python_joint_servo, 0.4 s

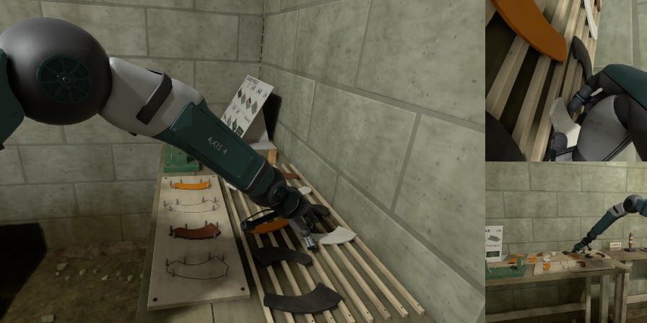R joints 63 60 71 -1 -50, 386 -691 10, -25 -53 -81, 90 -43 1, 19, tips 17 24 106, 17 71 108, 6 44 74. Torso joints 566. Base. Camera -124 -395 425, 90 -20 -38, -20 -98 5
arm.servo_j([1.108, 1.042, 1.236, -0.012, -0.876])
arm.gripper.move(0.019)
arm.move_thumb(0.017, 0.024, 0.106)
arm.move_index(0.017, 0.071, 0.108)
arm.move_middle(0.006, 0.044, 0.074)
torso.move(0.566)
base.move(0.000, 0.000, 0.000)

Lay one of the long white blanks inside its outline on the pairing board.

arm.servo_j([1.118, 1.067, 1.139, 0.148, -0.699])
arm.gripper.move(0.015)
arm.move_thumb(0.017, 0.026, 0.106)
arm.move_index(0.017, 0.067, 0.108)
